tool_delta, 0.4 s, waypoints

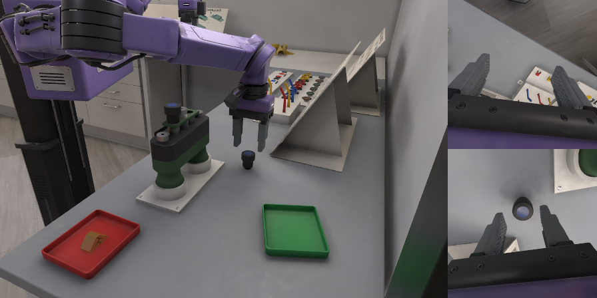R 68 345 708, -1 100 0, -91 -1 41, 52. L -99 155 1022, 0 100 0, 10 0 100, 94. Base. Camera 1269, 1 46 89, 100 -2 0

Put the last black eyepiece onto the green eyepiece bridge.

R499500535500500500500 L500500500 B500500500
